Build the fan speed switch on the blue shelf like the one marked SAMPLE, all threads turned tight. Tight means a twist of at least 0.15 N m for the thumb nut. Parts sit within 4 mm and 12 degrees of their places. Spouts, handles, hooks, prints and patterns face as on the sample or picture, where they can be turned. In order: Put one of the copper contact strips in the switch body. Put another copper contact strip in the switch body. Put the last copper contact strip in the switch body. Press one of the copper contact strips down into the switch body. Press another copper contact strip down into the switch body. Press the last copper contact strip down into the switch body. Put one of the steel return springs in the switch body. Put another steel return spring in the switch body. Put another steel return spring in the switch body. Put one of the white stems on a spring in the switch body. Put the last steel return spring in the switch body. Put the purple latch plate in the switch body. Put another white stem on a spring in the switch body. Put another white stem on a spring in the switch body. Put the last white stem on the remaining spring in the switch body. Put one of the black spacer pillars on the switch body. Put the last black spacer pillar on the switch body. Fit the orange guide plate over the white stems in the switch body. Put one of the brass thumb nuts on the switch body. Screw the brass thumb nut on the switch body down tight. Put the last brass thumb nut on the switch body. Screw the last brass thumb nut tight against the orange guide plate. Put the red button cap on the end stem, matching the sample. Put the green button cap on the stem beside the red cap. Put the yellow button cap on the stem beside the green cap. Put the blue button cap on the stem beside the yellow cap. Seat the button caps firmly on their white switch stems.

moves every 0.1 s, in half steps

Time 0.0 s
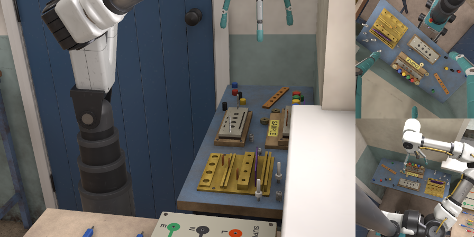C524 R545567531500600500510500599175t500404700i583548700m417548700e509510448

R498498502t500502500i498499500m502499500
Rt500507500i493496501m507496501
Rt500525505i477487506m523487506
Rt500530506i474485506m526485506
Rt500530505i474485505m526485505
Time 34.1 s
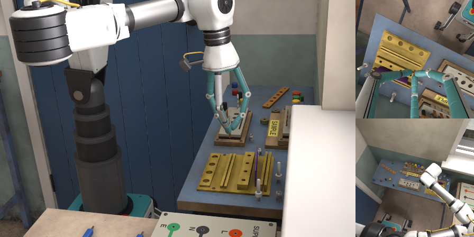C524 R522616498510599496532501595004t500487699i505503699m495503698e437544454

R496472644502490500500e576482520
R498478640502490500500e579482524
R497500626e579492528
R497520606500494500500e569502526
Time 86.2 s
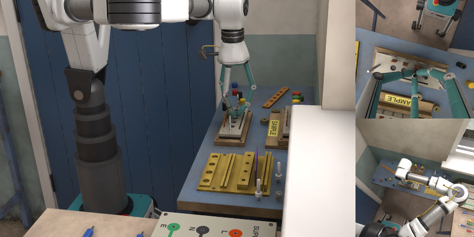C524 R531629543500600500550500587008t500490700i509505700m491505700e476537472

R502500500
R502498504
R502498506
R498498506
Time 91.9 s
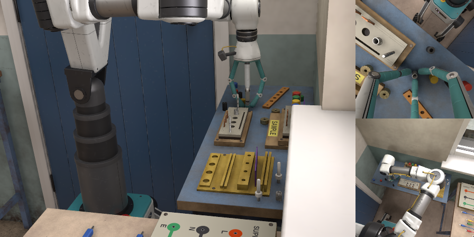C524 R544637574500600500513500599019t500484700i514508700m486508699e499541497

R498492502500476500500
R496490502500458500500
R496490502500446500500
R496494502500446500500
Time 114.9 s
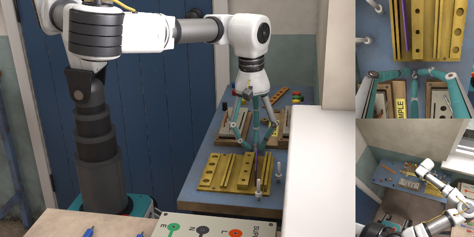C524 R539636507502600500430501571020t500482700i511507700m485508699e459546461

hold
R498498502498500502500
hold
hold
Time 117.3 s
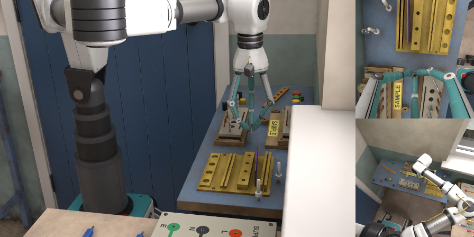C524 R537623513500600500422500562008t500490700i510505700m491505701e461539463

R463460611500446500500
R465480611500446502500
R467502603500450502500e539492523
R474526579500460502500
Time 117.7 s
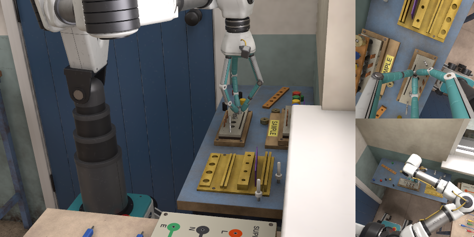C524 R532618527500600499409501541008t500490700i510505700m491505701e467537466

R481542556500472500500
R487548532
R494544516
R498528508
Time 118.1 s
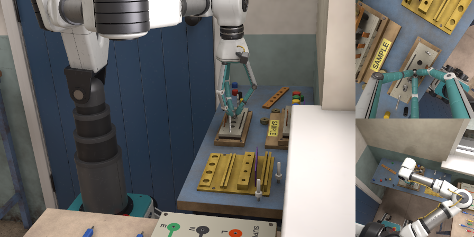C524 R529626536500600499404500526008t500490700i510505700m491505701e470540468

hold
hold
R498500502
hold
hold
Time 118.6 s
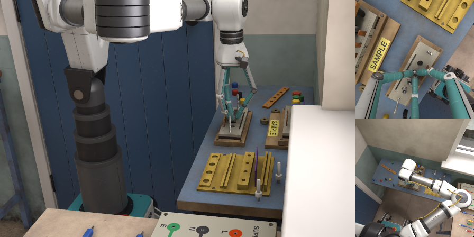C524 R529628536500600500403500526008t500490700i510505700m491505701e471541468

hold
R500500502500498500500
R500502504
hold
R498502504
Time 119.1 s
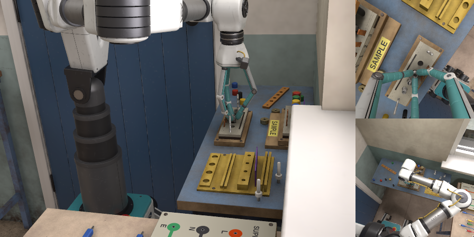C524 R530628537500600500403500525008t500490700i510505700m491505701e471541468

R498502502
R498500500
R500500500
hold
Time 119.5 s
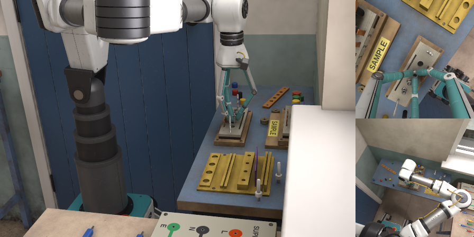C524 R529629536500600500403500525008t500490700i510505700m491505701e471541468

R500498504
R500498506
R498498506
hold
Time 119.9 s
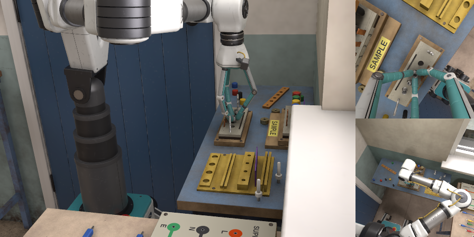C524 R530629537500600500403500525008t500491700i510505700m491505701e471541468

R496498502
R494498500
R496498498
R498498498
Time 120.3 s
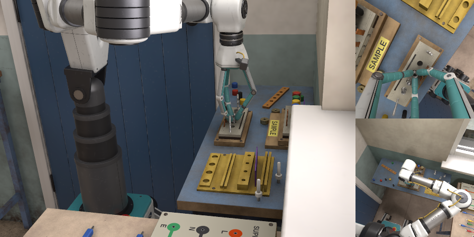C524 R529629537500600500403500525008t500491700i510505700m491505701e470541468

R502498500
R504498502
R504498504
R502498506
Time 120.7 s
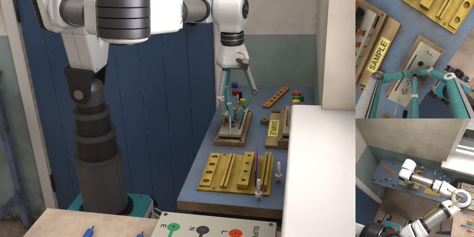C524 R530629537500600500403500525008t500491699i510505700m491505701e471541468

R498498506
R496498506
R494498502
R494498500
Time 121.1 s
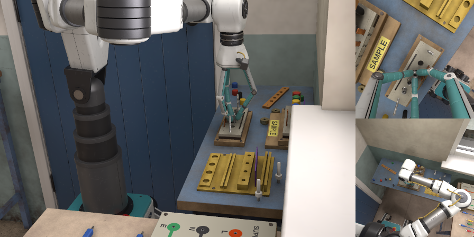C524 R529629537500600500403500525008t500491699i510505700m491505701e471542468

R496498500
R500500502
R502502502
R500504502
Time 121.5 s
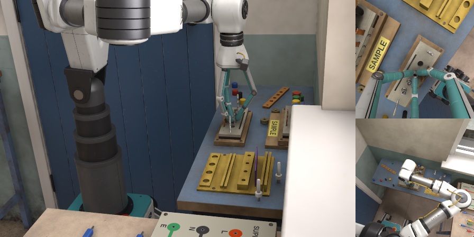C524 R529629537500600500403500525008t500491699i510505700m491505701e471542468

hold
hold
hold
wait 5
Rt500488500i504502500m493504500
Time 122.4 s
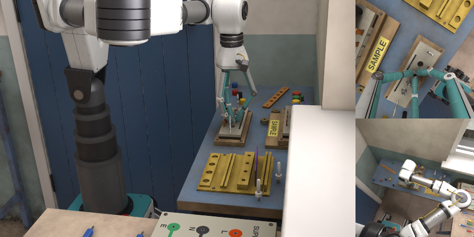C524 R529630537500600500403500525008t500491699i510505700m491505701e471542468

Rt500489499i505503500m489506500
Rt500490498i507504500m487508500
Rt500497500i503502500m495504500
Rt500503501i499500500m503499500
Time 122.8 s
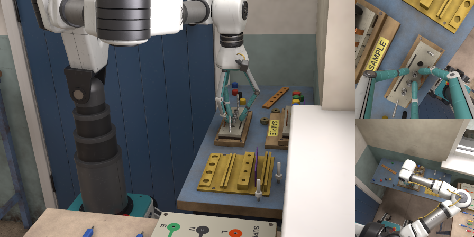C524 R529630537500600500403500525029t500479698i515509700m480512700e471542468

Rt500504502m507496500
Rt500504501i498499500
Rt500502500m503498499
hold
hold
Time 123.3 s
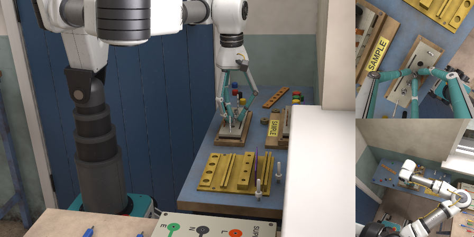C524 R529630537500600500403500525018t500484700i513508700m487508700e471542468

R498480502
R500462498500504500500
R506440482502516496500
R515432462502532494500
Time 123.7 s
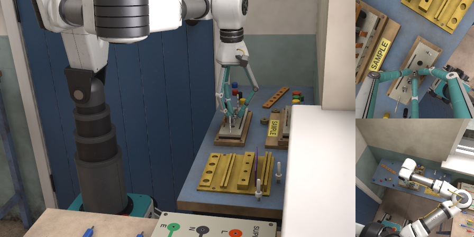C524 R530625536500600500404500528018t500484699i513508700m487508699e470540468

R526442433504552490500e443480468
R534460411506572488500e437492466
R541478397508584486500e429506462
R541486393510590484500e435512468
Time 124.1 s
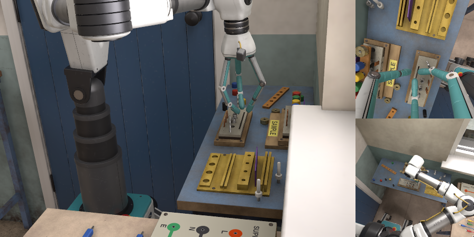C524 R535618524507600502419504558018t500484699i513508700m487508699e461538463

R541492393510592484500e437514470
R541492393508592482500e445512477
R541494395508592482500
R543494395508592482500
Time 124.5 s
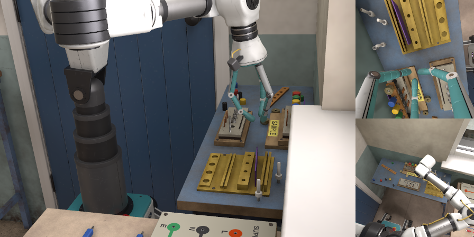C524 R543617506517599502457506590018t500484699i513508700m487508699e452540459

R543494393508594484500
R545496393508592484500
R543508405506580486500
R540524421504564488500
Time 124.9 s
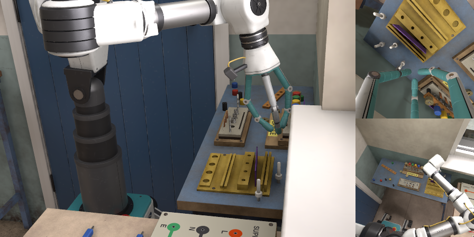C524 R549617491523597497501503600018t500484699i513508700m487508699e448542457

R533536447502542492500e504514500
R525540469502524494500
R512528486
hold
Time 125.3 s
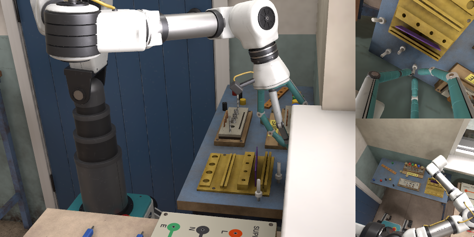C524 R555623481526596493525500597018t500484699i513508700m487508699e449545457

hold
hold
hold
R502508502
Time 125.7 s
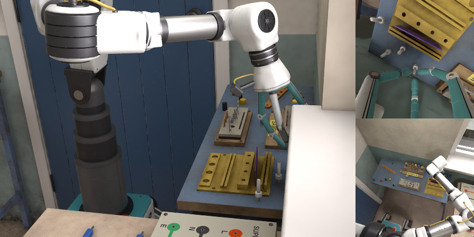C524 R555624481527596493525500597018t500484699i513508700m487508699e449545457

R504520502
R508530502
R508534500
R508532500
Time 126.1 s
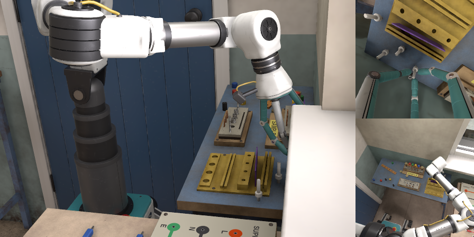C524 R557629481527596493525500597018t500484699i513508700m487508699e450546458

R508528500
R504520500
hold
R500502502498500500500
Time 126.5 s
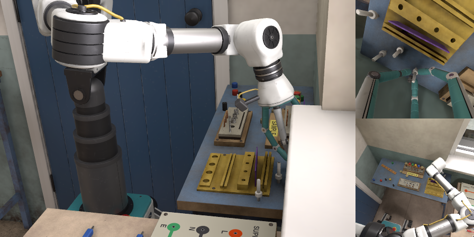C524 R557632481527596493525500597018t500484699i513508700m487508699e451548458

hold
hold
hold
Rt500506501i493496500m506496501
hold
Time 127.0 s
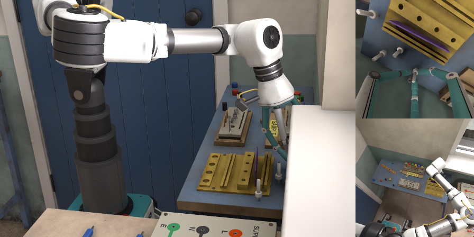C524 R558632481527596492525501597016t500485700i512507700m488507700e452548458

Rt500507500m507496500
Rt500505499
Rt500505499i496498499m505498498
Rt500507498i494497498m507497497
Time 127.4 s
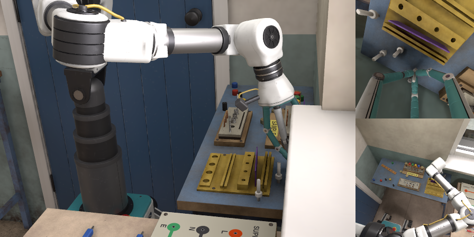C524 R558632481527596492525501597005t500491700i508504700m492505701e452548458

Rt500508498i492496497m509495496
Rt500510497i491495497m510494496
Ri489494496m510492496
Rt500510496i489493495m510491495
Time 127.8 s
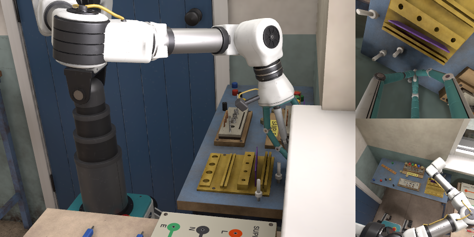C524 R558632481527596492525501597003t500493700i507505700m493505700e452548458

hold
hold
R494482508
R488468516
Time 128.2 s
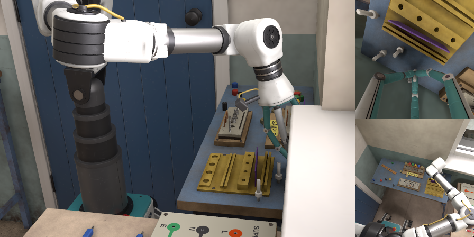C524 R558632481527596492525501597003t500493700i507504700m493505700e452548458

R479460539502498502500
R470462565502496504500
R463468595502494508500e510480504
R459470617502494508500
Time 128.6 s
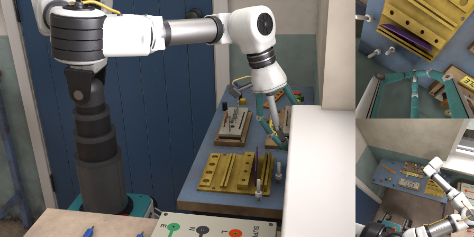C524 R554627487526596493524500597003t500493700i507504700m493505700e451546458

R457470631504494510500
R454474637504492510500
R452474637504492510500
R452474639504492510500e547480523
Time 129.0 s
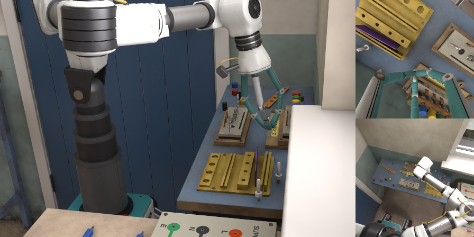C524 R547622510521598496520500598003t500493700i507504700m493505700e457543460

R452474639504492510500
R452474639504492510500
R454474637504492510500
R457476631504492510500
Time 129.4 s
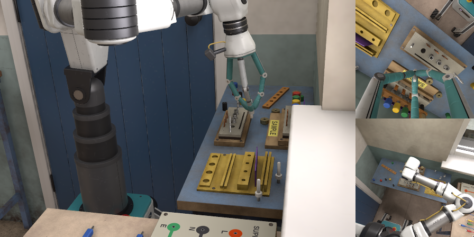C524 R539619532516599499516499599003t500493700i507504700m493505700e466540465

R461484615504494508500e555482537
R467494595504494508500
R478510563
R485522538
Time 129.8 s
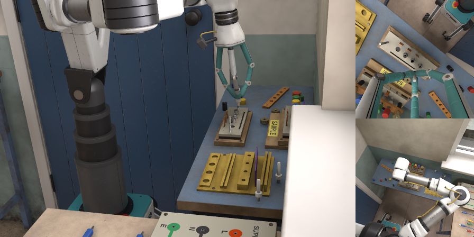C524 R534617547512599500513498599003t500493700i507504700m493505700e475537472

R492522518
hold
hold
hold
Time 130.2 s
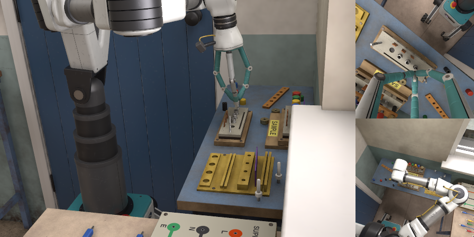C524 R533620550511599501512498599003t500493700i507504700m493505700e476539472

hold
R498502504
R498504504498500498500
R498504504
hold
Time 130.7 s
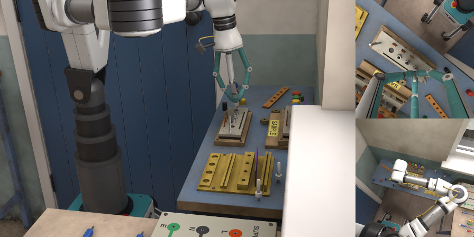C524 R533621550511599501512498599003t500493700i507504700m493505700e476539472

R498500502
R498500500
R500500502
hold
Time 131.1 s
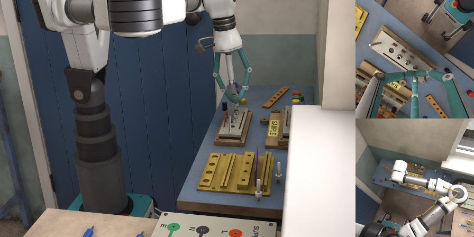C524 R533622550512599500512498599003t500493700i507504700m493505700e476540472

hold
R500498506
R498498506
hold
R496498502
